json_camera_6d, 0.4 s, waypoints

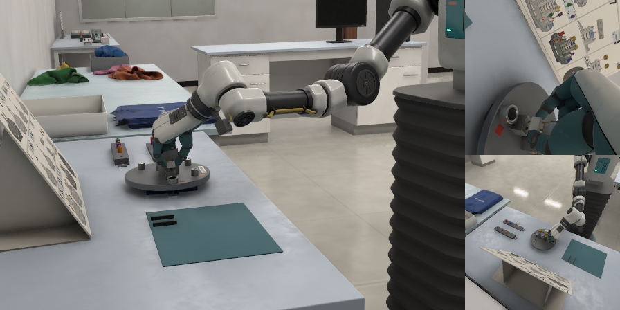R -134 14 1311, -10 72 69, -97 7 -22, 5, tips 15 33 124, 16 61 125, 7 45 62, -10 42 56, -22 42 51. Base. Camera 407, -2 -97 -25
{"arm": {"position": [-0.134, 0.014, 1.311], "rotation": [0.204, 0.695, -0.689, -0.974, 0.072, -0.216], "gripper": 0.005, "thumb": [0.015, 0.033, 0.124], "index": [0.016, 0.061, 0.125], "middle": [0.007, 0.045, 0.062], "ring": [-0.010, 0.042, 0.056], "little": [-0.022, 0.042, 0.051]}, "base": [0.000, 0.000, 0.000]}

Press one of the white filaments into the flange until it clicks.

{"arm": {"position": [-0.134, 0.019, 1.313], "rotation": [0.202, 0.695, -0.691, -0.974, 0.070, -0.215], "gripper": 0.000, "thumb": [0.017, 0.047, 0.119], "index": [0.018, 0.046, 0.119], "middle": [0.007, 0.045, 0.062], "ring": [-0.010, 0.042, 0.056], "little": [-0.021, 0.041, 0.052]}, "base": [0.000, 0.000, 0.001]}
